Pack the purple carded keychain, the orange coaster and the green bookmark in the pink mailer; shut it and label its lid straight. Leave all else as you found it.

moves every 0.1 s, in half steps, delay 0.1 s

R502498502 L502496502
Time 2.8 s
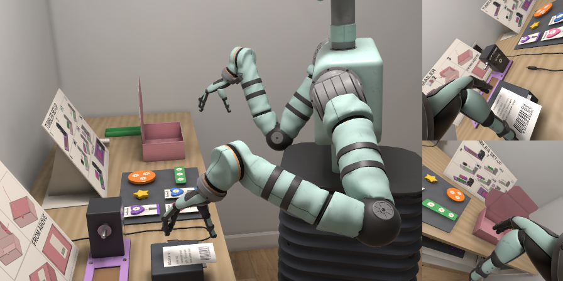C522 R502629650500600500403500523081t513490603i518589604m503590605e554645619 L487644474500600500597500477081t513510603i518411604m503411605e575621443

B500498501
B501492504
B502483507
B502474511
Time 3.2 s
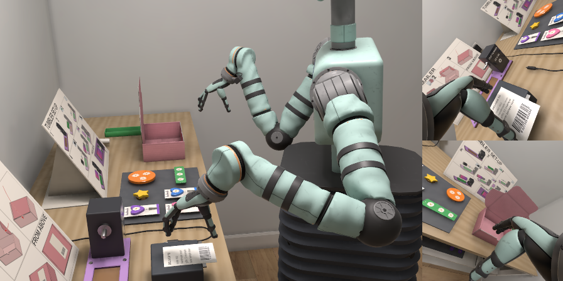C522 R501629650500600500403500523081t513490603i518589604m503590605e554645621 L488644475500600501597500477081t513510603i518411604m503411605e575621445

B503466514
B504459517
B505453520
B506447523
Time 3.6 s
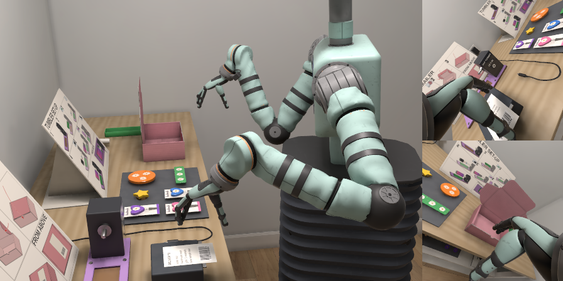C522 R499629663500600500402500518081t513490603i518589604m503590605e554645634 L494644487500600500598500482081t513510603i518411604m503411605e582621458

B507441526
B507437527
B507434528
B508432529
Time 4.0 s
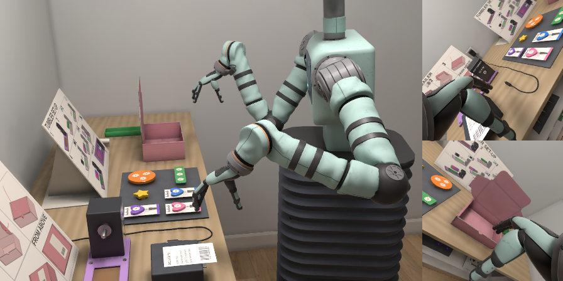C522 R495629681500600500401500510081t513490603i518589604m503590605e552645656 L503644506500600500599500490081t513510603i518411604m503411605e593621483

B508431530
B508431529
B507432529
B507435528
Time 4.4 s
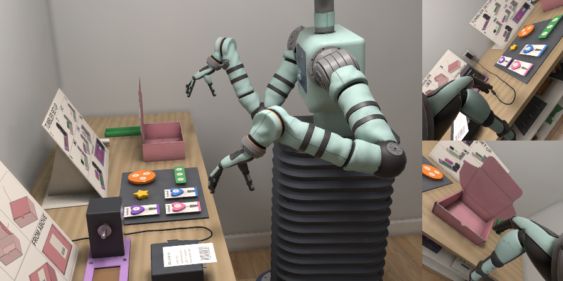C522 R488629703500600500400500501081t513490603i518589604m503590605e547645682 L512644529500600500600500499081t513510603i518411604m503411605e603621514

B507438527
B507442525
B506447522
R502496498 B505453520
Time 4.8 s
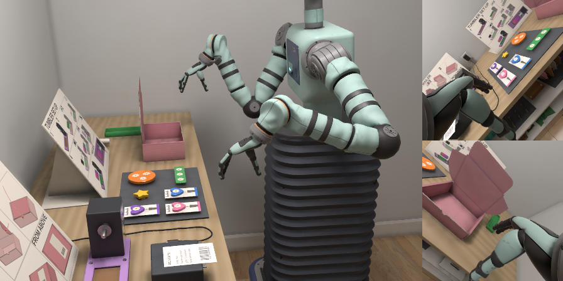C522 R480629721500600500400500493081t513490603i518589604m503590605e540645705 L518644549500600500600500507081t513510603i518411604m503411605e611621543

B504460517
B503467514
B502475511
B502484507
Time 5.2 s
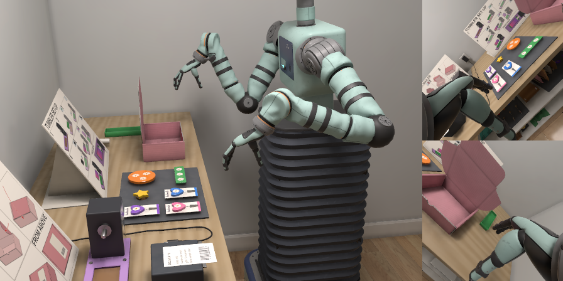C522 R474630732500600500401500488081t513490603i518589604m503590605e535645720 L521644563500600500599500512081t513510603i518411604m503411605e614621562

B501493503
hold
hold
hold
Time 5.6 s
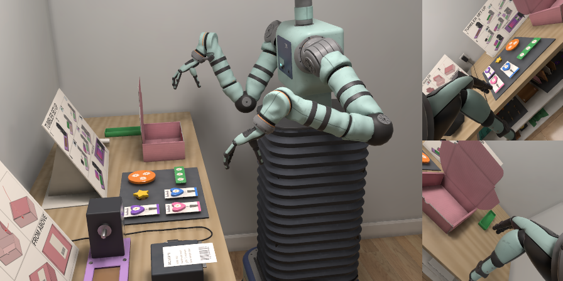C522 R473629733500600500401500487081t513490603i518589604m503590605e534645723 L522644564500600500599500513081t513510603i518411604m503411605e615621566

hold
hold
hold
hold
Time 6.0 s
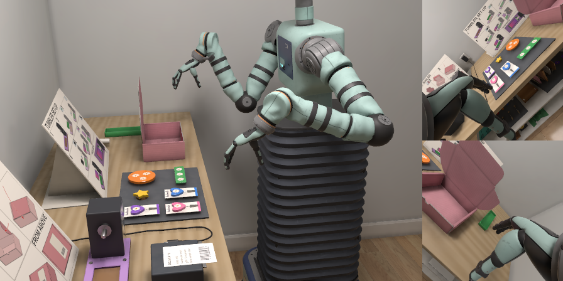C522 R473629733500600500401500487081t513490603i518589604m503590605e534645723 L522644564500600500599500513081t513510603i518411604m503411605e615621566

hold
hold
Li499500500m500508500
Li497500500m500529494
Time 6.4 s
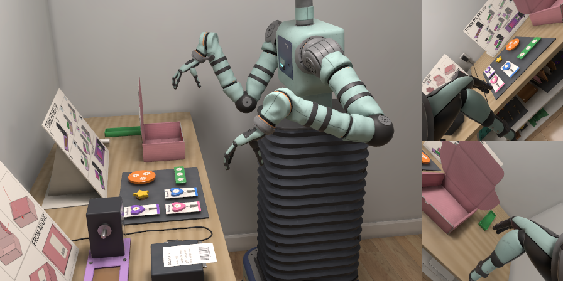C522 R473629733500600500401500487081t513490603i518589604m503590605e534645723 L522644564500600500599500513081t513510603i518411604m503411605e615621566

Li496500500m501546476
Li496500500m502541464
Lm503522468
Lm501507483
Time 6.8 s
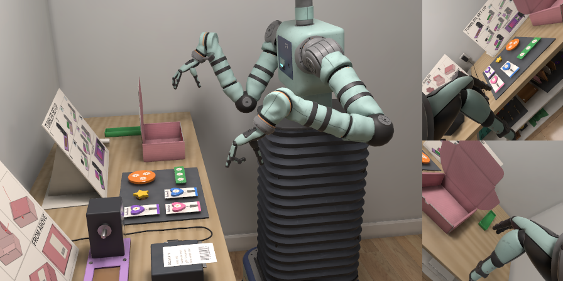C522 R473629733500600500401500487081t513490603i518589604m503590605e534645723 L522644564500600500599500513062t513510603i513411604m505460576e615621566

Lm500502493
Lm500500495
R496494498502496502500 L500488506502502502500t500497501i500508501
R481480483510482507500e482500539 L497464516510510505500t500492501i500514494
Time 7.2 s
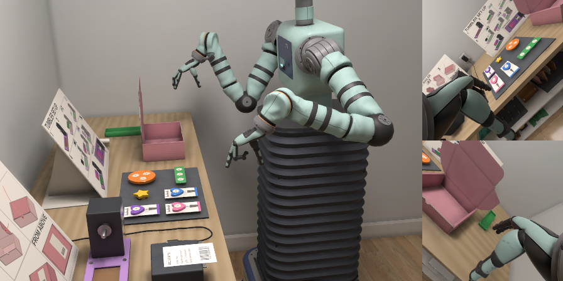C522 R473629733500600500401500487081t513490603i518589604m503590605e534645723 L522644564500600501599500513060t513510603i513412604m505463563e615621566

R466468470517470513500e464496578 L491438527521518509500t500489497i500515489
R458462458523462515500e450486607 L480418533531522510500t500488492i500507491
R455462452527456517500e442468615 L464410534540522508500t500489488i500502494
R457466450529452516500e445458589 L440414531546516499500t500491496i500504499
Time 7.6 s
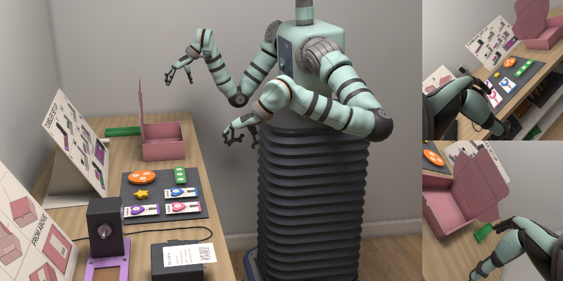C522 R465623725489598515407495464081t513490603i518589604m503590605e526643738 L518630570495598519600505500038t513496599i513428595m505463562e612616562

R461470452531450516500 L419424528547506489500t500503501i500500499
R464474458531448516500 L407440523543496478500t500500498i500499500
R470480464529448514500 L407452519532488468500t500491497i501508498m500500499e388420470
R476486473525446515500 L415462515522480467500t501480494i502518495m500500497e393432486
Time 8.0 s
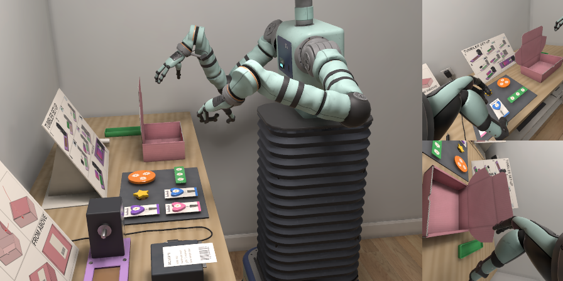C522 R455617716470590531427499431081t513490603i518589604m503590605e516634751 L500616577508587549600493497034t513493596i513429594m505463562e593601552

R485490483517442515500 L423470512512476465500t500503499i500498499m500501500e400446498
R496492494507440516500 L428476510506472466500t499508499i499494499m500500501
R506494508499442518500 L430478506500466464500t500510499i499489501m500500502
R517494523487444521500e542528538 L430478502492460462500
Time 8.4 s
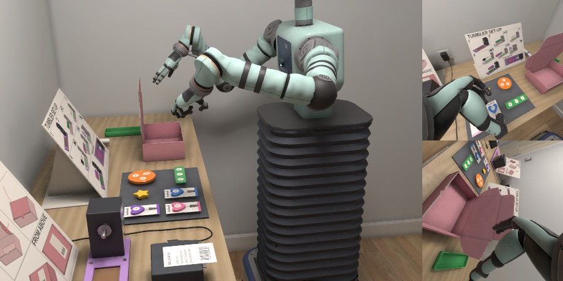C522 R452615712448582523462502407081t513490603i518589604m503590605e514631757 L483610579521578560593465513029t513490593i513433592m505464562e570589551

R526496537477448523500e560542535 L432482500488454463500t500501499
R535498552471454528500e574550532 L440484495484452467500
R541496562466458530500e580548528 L449486491478450469500
R541486562463460528500e569538520 L457490486474448473500
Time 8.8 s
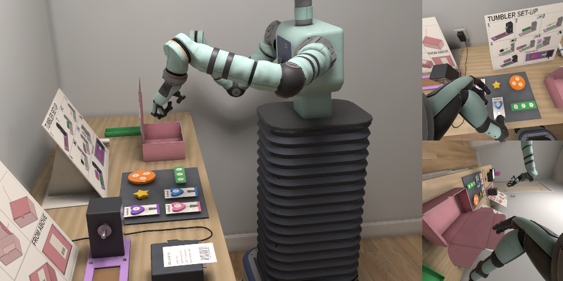C522 R457615719431571487500482402081t513490603i518589604m503590605e526639765 L469607578522577560570445544033t513492592i513429592m505463562e550581557

R535478554461460522500 L461494482473448477500
R522472539462458506500 L465498478471448480500
R505468524467460488500 L469502476467448484500
R491472517475470475500 L472510473463450488500
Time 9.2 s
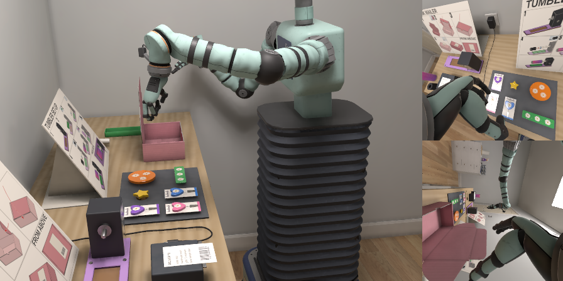C522 R463609728435555448532457415081t513490603i518589604m503590605e536643771 L460606573514584552537447576033t513492592i513429592m505463562e537574565

R483480517482480469500e461464520 L478518473461452490500
R483486517488488469500e466470508 L480526471458454494500
R487490515493494476500e476478507 L484534471456458498500
R494494508497498488500 L488538473456466500500
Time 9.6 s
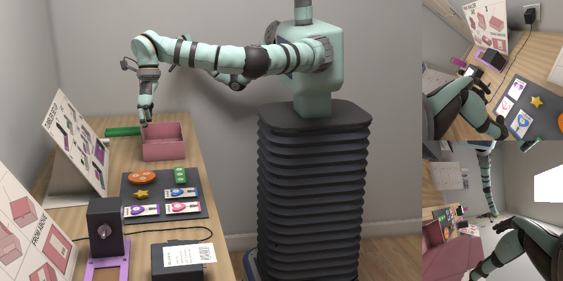C522 R460606731456559433531440426081t513490603i518589604m503590605e528636776 L454612566505595530503470595033t513492592i513429592m505463562e529572572

L491538474460476502500
L495530474466484504500
L497520478474490503500
L501510490484494503500
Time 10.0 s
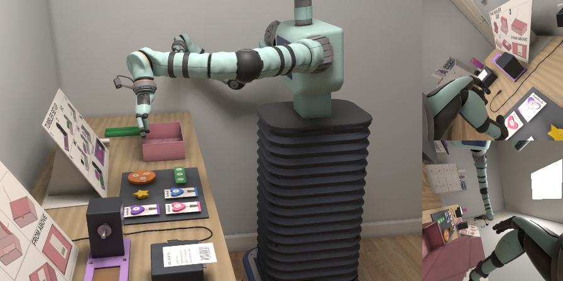C522 R459606731458560432530439427081t513490603i518589604m503590605e527634777 L452620560501600504487496599033t513492592i513429592m505463562e524575576

R502496500
L504498500
hold
hold
hold
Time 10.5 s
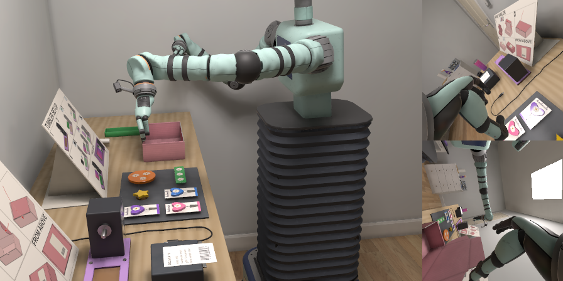C522 R459606731458560432530439427081t513490603i518589604m503590605e527634777 L452621559500600500485500599033t513492592i513429592m505463562e524576577

R504496500 L504494502
L506494502
R504496500
hold
hold
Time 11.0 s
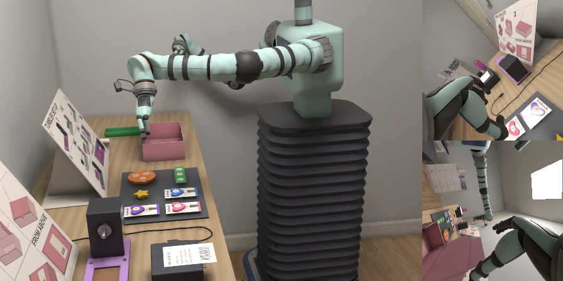C522 R460605731458560432530439427081t513490603i518589604m503590605e527634777 L452620559500600500485500599033t513492592i513429592m505463562e524576577

hold
R502502500e500502506 L502502500
R502514500e503508520 L502514500e494524502
R500528500e504518528 L502530502500500498500e492540498
R500540500500500498500e504530528 L500542502e492546494
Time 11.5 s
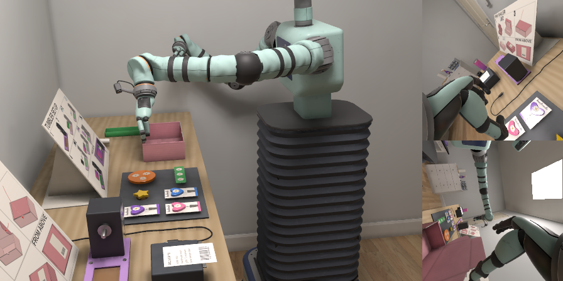C522 R460607731458560432530439427081t513490603i518589604m503590605e528635779 L452622559500600500485500599033t513492592i513429592m505463562e524578576

R500550500e503538524 L500550500e493550490
R500548500e501540520 L502546500e495548488
R502542500e499540516 L504542500502500500500e495544488
R504538502e497540514 L504538500e493542490
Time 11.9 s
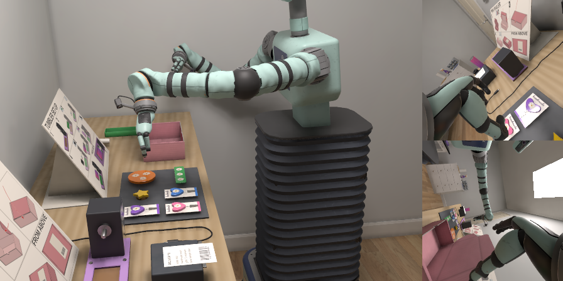C522 R459618731458561433529438427081t513490603i518589604m503590605e529643785 L452633559501600499485501599033t513492592i513429592m505463562e523589574

R504536502e497540512 L504536500e493540490
R502538500e495540510 L502538502e491538490
R502538500e495540510 L502536500e491538490
R502534500e493540512 L502534500e491538490
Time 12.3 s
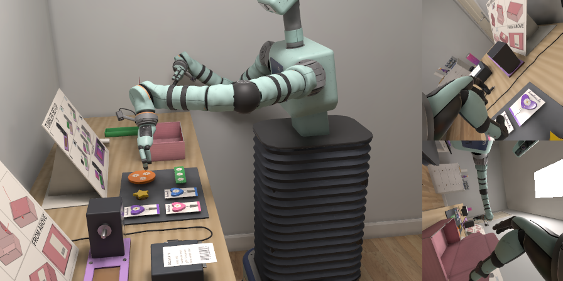C522 R459628731458561433529438427081t513490603i518589604m503590605e529652788 L452643559501600500485500599033t513492592i513429592m505463562e523597571

R502534500e493540512 L504534500e493536488
R504536500e493542512 L504536500e493534488
R504536500e495542512 L504536500e491534490
R504532500e493538512 L502530502e493530490
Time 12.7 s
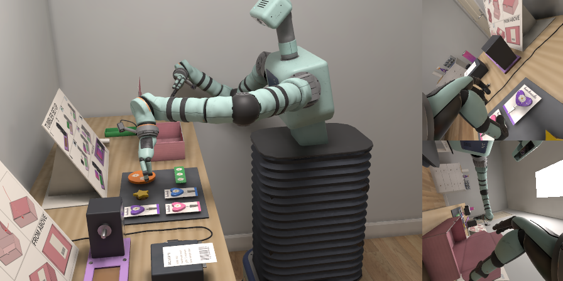C522 R459637731458561433529438427081t513490603i518589604m503590605e528661791 L452652559501600500485500599033t513492592i513429592m505463562e522605567

R504520500e489534515 L504518502e493522490
R504504502498500502500e489520513 L506504500500500500500e496508494
R504494500e494504504 L504494500500500502500
hold
